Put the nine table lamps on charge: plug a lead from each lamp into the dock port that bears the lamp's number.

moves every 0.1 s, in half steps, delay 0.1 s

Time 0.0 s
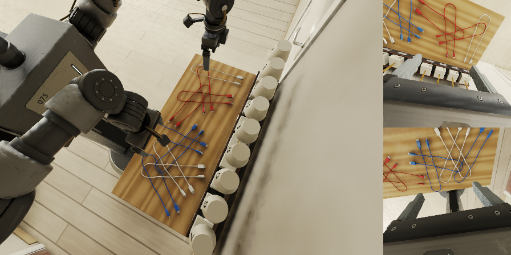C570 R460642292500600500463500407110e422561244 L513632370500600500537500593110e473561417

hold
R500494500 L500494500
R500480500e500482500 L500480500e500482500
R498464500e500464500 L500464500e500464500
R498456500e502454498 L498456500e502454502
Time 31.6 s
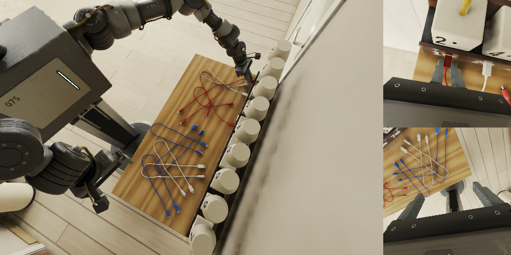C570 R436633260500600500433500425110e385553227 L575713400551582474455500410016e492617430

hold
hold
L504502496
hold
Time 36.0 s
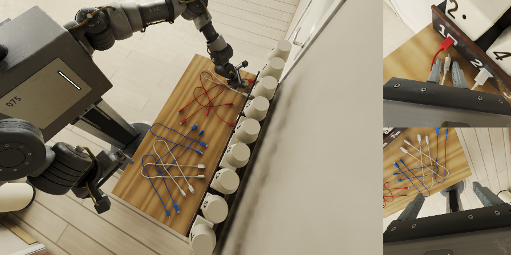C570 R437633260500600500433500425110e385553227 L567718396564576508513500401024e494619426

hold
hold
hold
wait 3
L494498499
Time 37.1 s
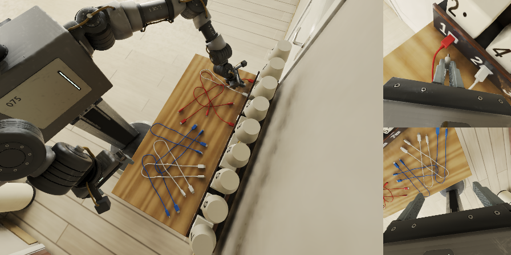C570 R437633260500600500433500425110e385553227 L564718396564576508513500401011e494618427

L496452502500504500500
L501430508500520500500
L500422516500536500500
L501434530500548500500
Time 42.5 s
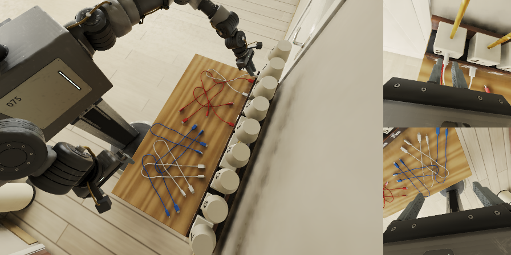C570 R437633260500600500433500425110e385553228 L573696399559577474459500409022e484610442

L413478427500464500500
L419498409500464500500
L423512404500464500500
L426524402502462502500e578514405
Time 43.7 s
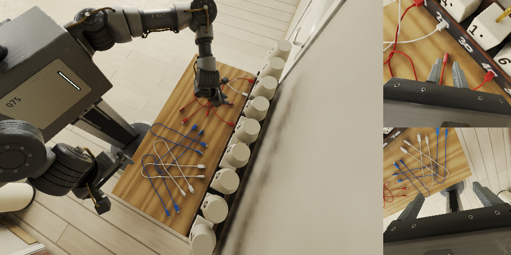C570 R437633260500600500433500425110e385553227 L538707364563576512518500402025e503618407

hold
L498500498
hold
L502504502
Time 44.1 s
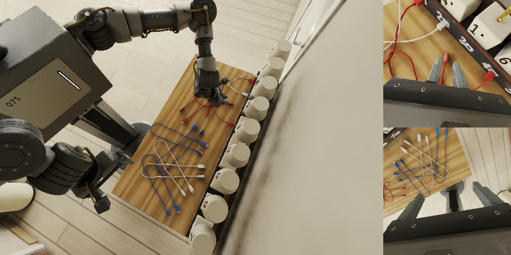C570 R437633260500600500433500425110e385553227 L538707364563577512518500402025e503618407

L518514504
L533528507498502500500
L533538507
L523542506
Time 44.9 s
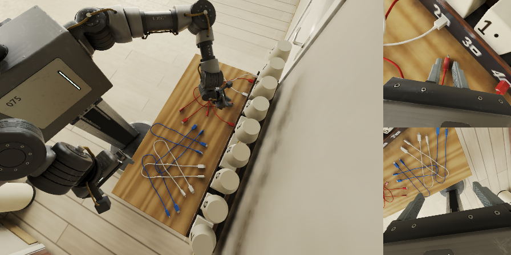C570 R437633260500600500433500425110e385553227 L544717365563577511517500401025e502622408

hold
R500500500 L498502500
hold
L498500500500500500475
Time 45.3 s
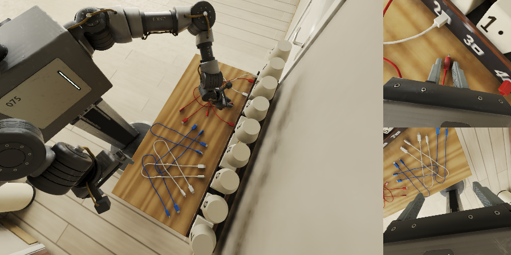C570 R437633260500600500433500425110e385553227 L544718365563577510517500401025e502622408

L500500500
hold
hold
hold
hold
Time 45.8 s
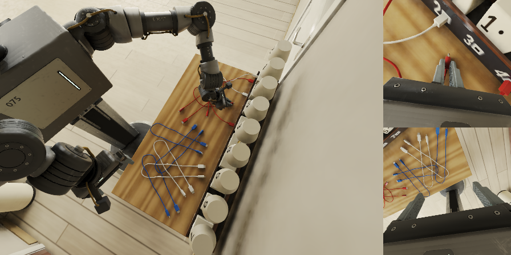C570 R437633260500600500433500425110e385553227 L544719366563577511517500401011e502622408

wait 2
L500476500
L502450504500504500500
L510420517500520500500
L517412532500538500500
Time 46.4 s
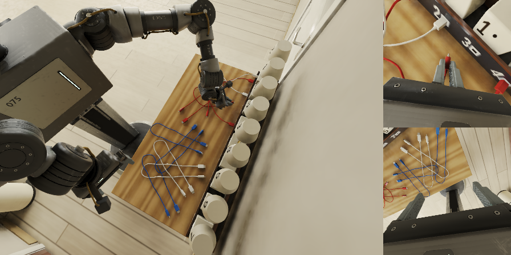C570 R437633260500600500433500425110e385553227 L545714366563577510516500401011e501620410

L527426555500552500500
L533452568498560500500
L548476561498562500500
L558490540498558498500
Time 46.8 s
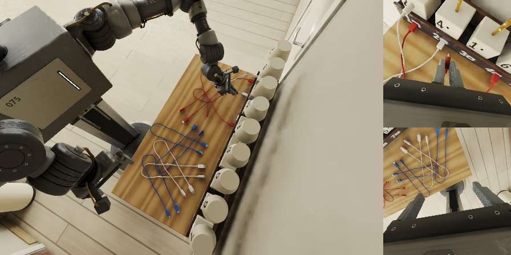C570 R437633260500600500433500425110e385553227 L549701375563577491485500401011e490612434

L561504514498542498500
L553510493498524498500
L531508487
hold
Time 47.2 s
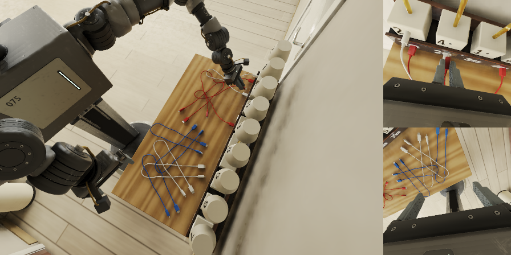C570 R437633260500600500433500425110e385553227 L560701379558577472457499410011e486611439

hold
hold
hold
hold
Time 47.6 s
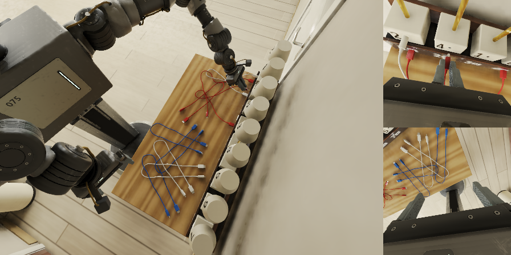C570 R437633260500600500433500425110e385553227 L561701379558576471456499410011e487611438

L502502498
L506500499
L508500497502502500500
L510498497
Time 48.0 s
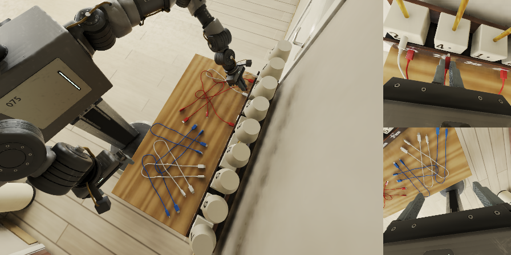C570 R437633260500600500433500425110e385553227 L562701378558576471456499410011e487612437

L511500495
L511500495
L509500495
L509498495
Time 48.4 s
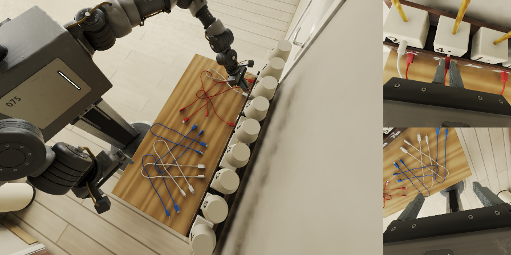C570 R437633260500600500433500425110e385553227 L564701378557577472456500410011e489612436

L509498495
L511498495
L511500495
L513500493
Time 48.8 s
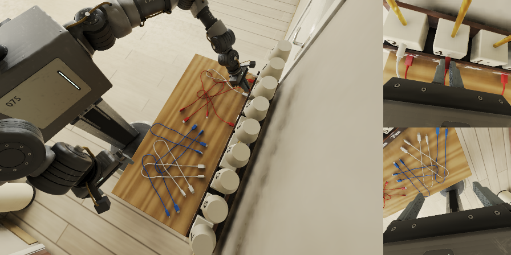C570 R437633260500600500433500425110e385553227 L565701377557577472455500411011e490612434

L515500493
L517500492
L519500492
hold
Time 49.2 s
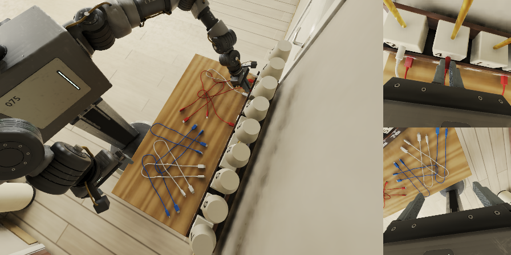C570 R436633260500600500433500425110e385553227 L567701376557577472455500411011e491612433

hold
hold
L506500497
L502500500498498498514
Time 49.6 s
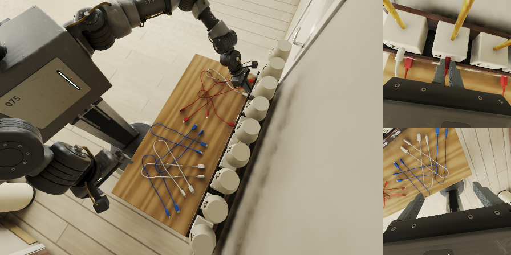C570 R436633260500600500433500425110e385553227 L567701376557578472455500411011e491613433

L502500500498498498511
hold
hold
L496496504
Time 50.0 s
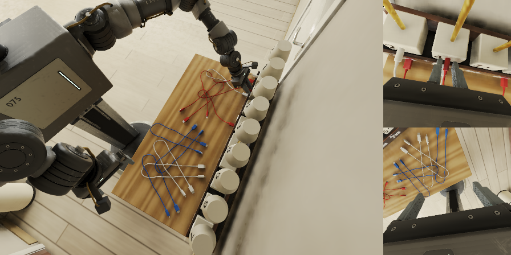C570 R437633260500600500433500425110e385553227 L568701376557577472456500410022e491613433

L481482508500502500500
L465468509500508500500
L443458502500526500500
L426456493500544500500
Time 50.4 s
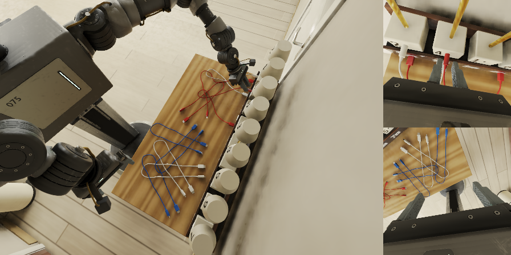C570 R437633260500600500433500425110e385553227 L563697377557577470453500412022e488611437

L415464481500558500500
L414476471500562502503
L411486463500564502500
L408494458502564502506
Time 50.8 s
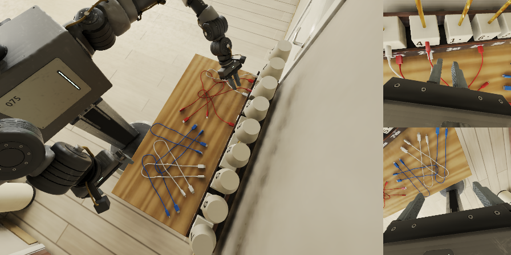C570 R437633260500600500433500425110e385553227 L547691373541577452424500435022e480608446

L402498454500564500500
L400500454500564502500
L398502453500564502500
L398506451502566502500
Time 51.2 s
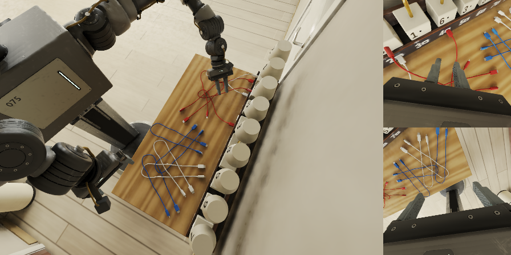C570 R437633260500600500433500425110e385553227 L528690364517578439404500473028e478607448

L398510451502566500500
L402512452502564500500
L406514456500564500500
Re500500500 L412518461500564502500e541506454
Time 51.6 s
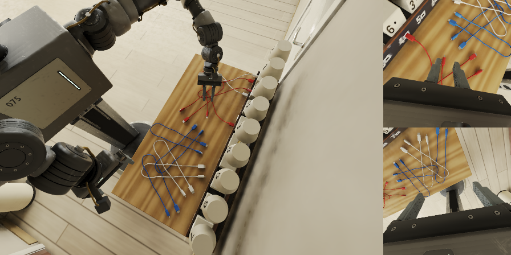C570 R437633260500600500433500425110e385553227 L509692355491578439401501516028e482608444

L419524468502564502500
L432526473502562500500
L440538480502560500500
L451546485500556500500
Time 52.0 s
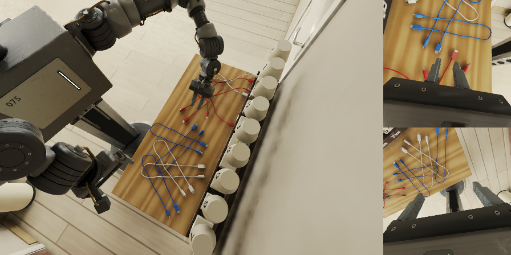C570 R437633260500600500433500425110e385553227 L494697349465579449417500556028e490610434

L467550491500540500500
L480548496500522500500
L492532499
hold
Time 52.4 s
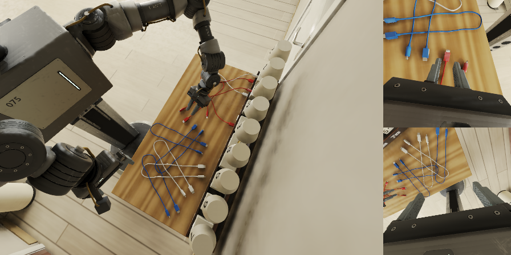C570 R437633260500600500433500425110e385553227 L488707347454579459433500574028e497613423

hold
hold
hold
L500500500
L496502498500502500500
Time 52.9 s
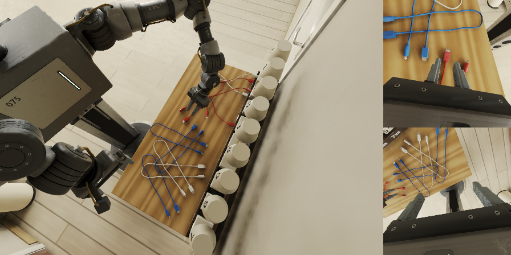C570 R437633260500600500433500425110e385553227 L488707347454579459433500574028e497614422

L483514486
L472526475502504500500
L472536475
L482540482
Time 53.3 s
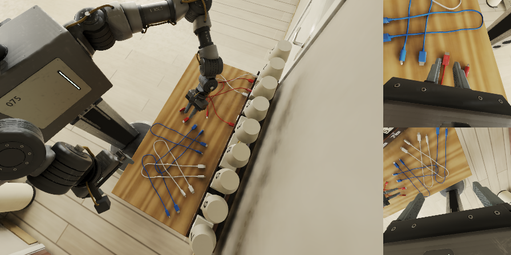C570 R437633260500600500433500425110e385553227 L484711344453579460435500576028e498616419

L491538493
L496530498
L500518500
L498510500
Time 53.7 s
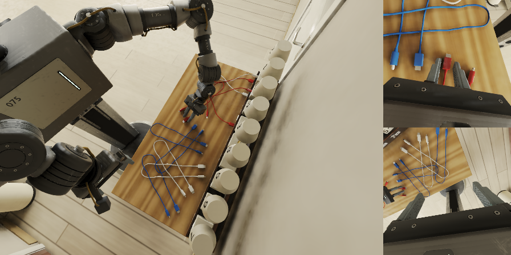C570 R437633260500600500433500425110e385553227 L483718342453579460435499576028e500620415

hold
hold
hold
L502500500500500500472
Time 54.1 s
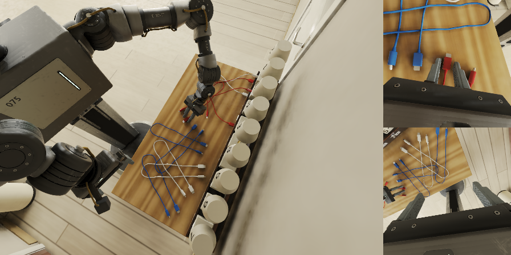C570 R437633260500600500433500425110e385553227 L482719342453579460435499576028e500620415

hold
L500500500
hold
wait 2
L500478500
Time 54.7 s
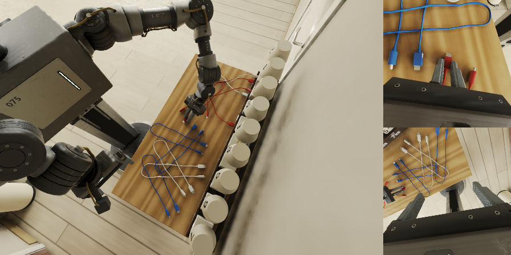C570 R437633260500600500433500425110e385553227 L482719342453579460435499576016e500620415

L504456500500496498500
L516432502500480498500
L526424505500464500500
L535432508498452502500
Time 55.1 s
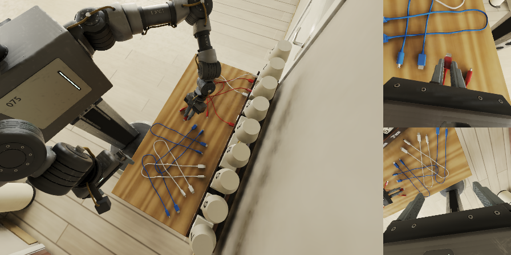C570 R437633260500600500433500425110e385553227 L484711342456579458431500572016e498617419

L543448508498446502500
L555464512500442500500
L561472512500442500500
L565480517500440500500
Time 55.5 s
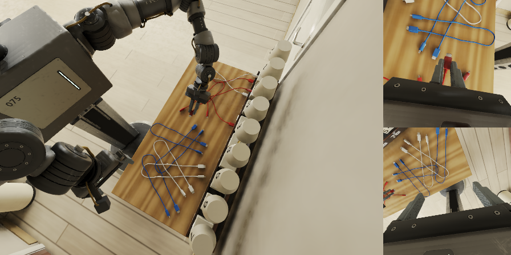C570 R437633260500600500433500425110e385553227 L492700344473579445410500544016e491612432

L568484519500440500500
L572490523500440498500
L574494524500442498500
L576496524500440498500
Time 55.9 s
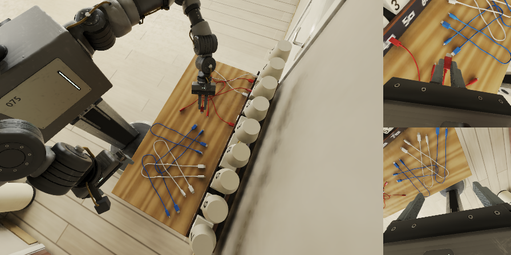C570 R437633260500600500433500425110e385553227 L506697348497579439400500505016e485610440

L578498524500440498500
L576502524500440498500
L574508526500440500500
L570514523500440500500
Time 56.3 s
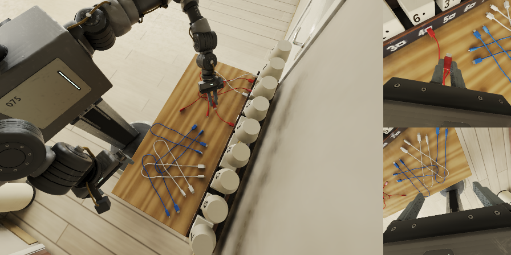C570 R437633260500600500433500425110e385553227 L521697353522579443407500464016e483610442

L570518521500440498500
L569524517500440498500e530508465
L565532511500442498500e535510455
L564544504500446498500
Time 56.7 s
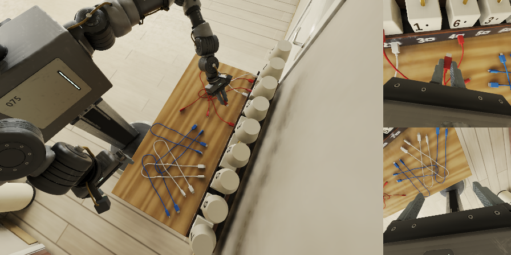C570 R437633260500600500433500425110e385553227 L535700357543579456429500430016e487611438

L556558502502454500500
L545556495502470500500
L531546493500484500500
L515528495
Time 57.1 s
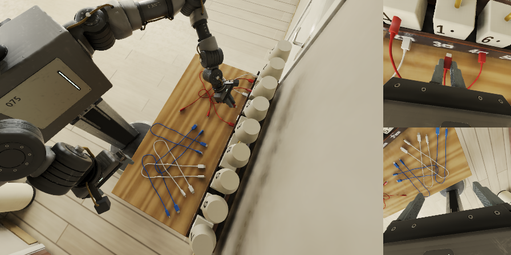C570 R437633260500600500433500425110e385553227 L546710358554579472454500411016e494616427

hold
hold
hold
hold
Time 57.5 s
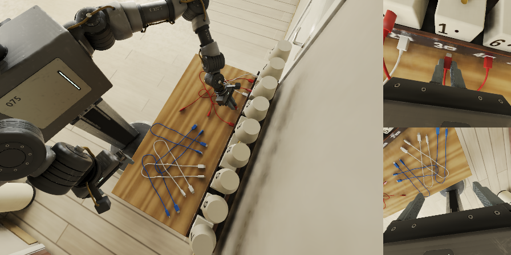C570 R437633260500600500433500425110e385553227 L548713357555579473456500410016e495618424

L500500498
L502500498
L506500497
L509498495
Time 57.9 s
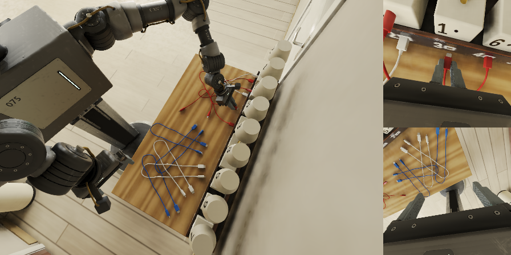C570 R437633260500600500433500425110e385553227 L549714357555579473456500410016e496618424

L509498493
L509500495
L511500495
L511500495
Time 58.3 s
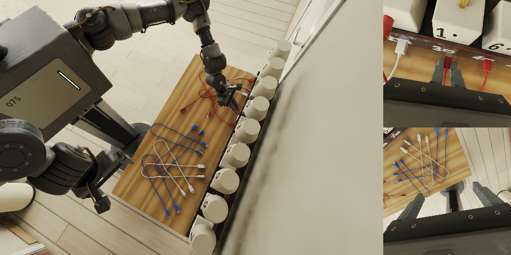C570 R437633260500600500433500425110e385553227 L550713356555579473456500410016e496618423

L509498495
L509500495
L511498493
L513498491
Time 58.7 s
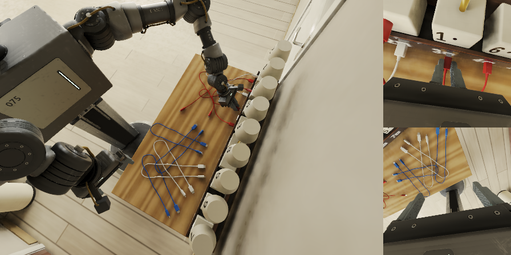C570 R437633260500600500433500425110e385553227 L552714356555579473456500410016e497618422

L515498491
L515500489
L517500490500500498500
L515498491
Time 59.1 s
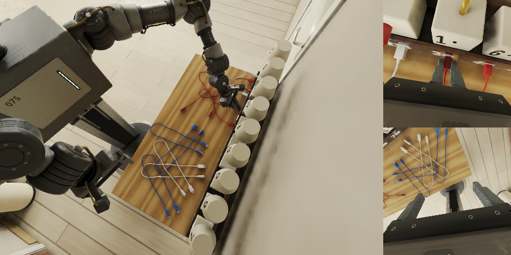C570 R436633260500600500433500425110e385553227 L553714355555579473456500410016e497619420

hold
hold
L507500495
L502500498498500498515
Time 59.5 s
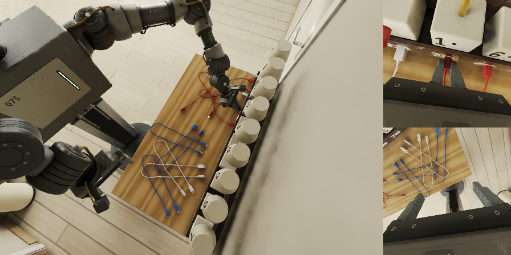C570 R436633260500600500433500425110e385553227 L553714355554580474456501410016e498619420

L502500498498500498511
hold
hold
L496496500
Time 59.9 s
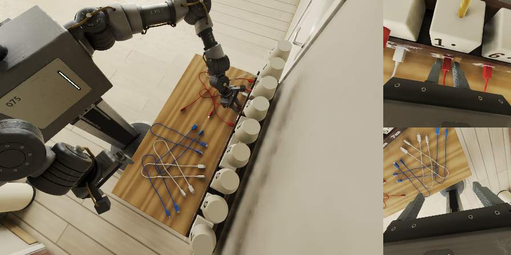C570 R437633260500600500433500425110e385553227 L554714354555579473456501410027e498619420

L485482509
L473464513498504500500
L456446518498520500500
L444438516500536500500
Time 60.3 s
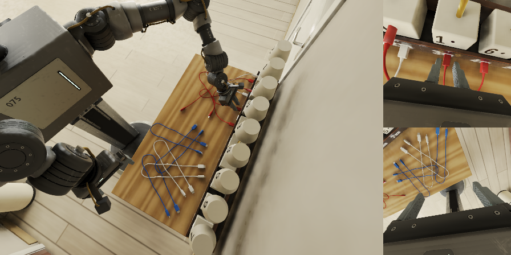C570 R437633260500600500433500425110e385553227 L550709356555579472454500411027e496617423

L442446512500550498500
L450460501498558498500
L456474496498560500500
L458482494498562500500
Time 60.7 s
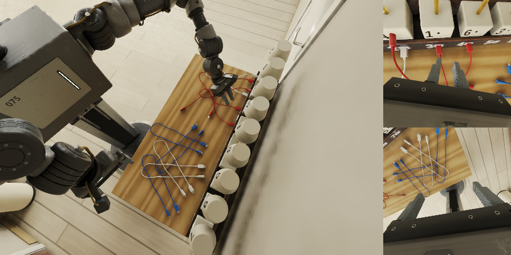C570 R436633260500600500433500425110e385553227 L540699358543578455427501432027e488612436

L460492494500562500500
L462496494500562500500
L463498492498560502500
L465502492498560502500
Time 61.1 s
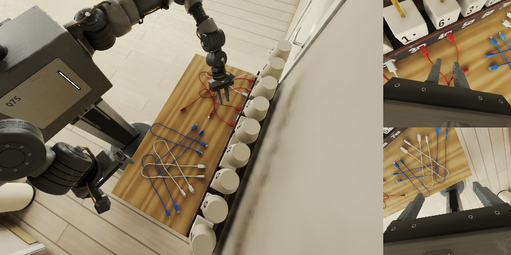C570 R437633260500600500433500425110e385553227 L532698357521578441405501467027e485610440

L465506492498560502500
L466508495498560500500
L470512495500560500500e528504463
L472516497500560500500e537502452
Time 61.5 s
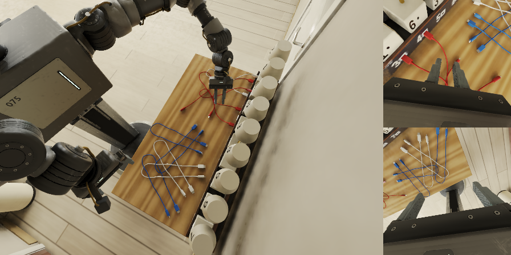C570 R437633260500600500433500425110e385553227 L525699355495577437400501508027e488611437

L474520497500558502500
L478524502500552502500
L484530502500540502500
L490534503500524500500
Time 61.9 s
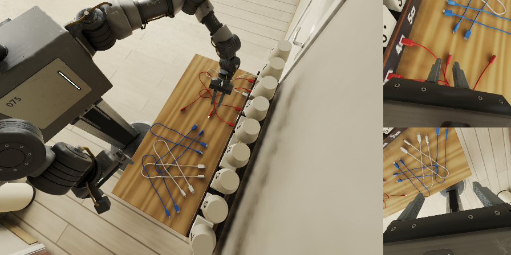C570 R437633260500600500433500425110e385553227 L521703355472577443410500544027e494612427

L492526501500512500500
hold
hold
hold
